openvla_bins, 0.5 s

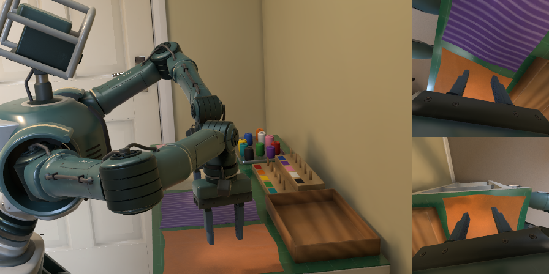R 39 200 1205, 6 97 25, -96 13 -24, 50. L 13 137 1423, 5 97 25, 96 -12 24, 50. Base. Camera 582, -6 -97 -25

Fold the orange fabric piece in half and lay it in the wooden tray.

123 151 130 130 155 135 116 131 158 119 129 155 134 115 128 128 128
